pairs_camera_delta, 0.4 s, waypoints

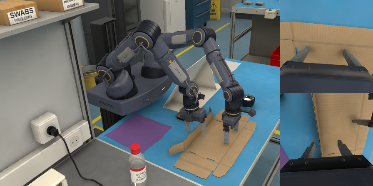R 262 182 1368, 22 90 36, 78 6 -63, 70. L 435 200 1397, 10 88 46, -59 42 -68, 109. Base. Camera 880, -8 -88 -47

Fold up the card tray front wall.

R: position x=-1 y=-3 z=-2 grip=-1 | L: position x=-5 y=+14 z=+15 rotation rx=+2.5 ry=+0.3 rz=-0.3 grip=+1 | base forward=+0 left=+0 turn_left=+0.0
